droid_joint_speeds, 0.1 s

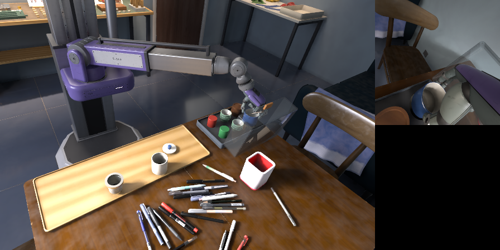R joints -39 98 264 -4 -61 6, 712 534 81, 0 0 -100, 84 55 0, 60, tips 15 9 122, 24 84 123, 6 84 123, -8 28 64, -17 31 56. Torso joints 429. Base. Camera 1216 -217 682, -61 47 -64, 54 84 10

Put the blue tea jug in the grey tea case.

[0.00, -0.02, 0.027, 0.01, -0.08, -0.01, 0.51, 0.000, 0.000, 0.000, 0.000, 0.000, 0.000, 0.000, 0.000, 0.000, 0.000, 0.000, 0.000, 0.000, 0.000, 0.000, 0.000, 0.000, 0.000, 0.00]
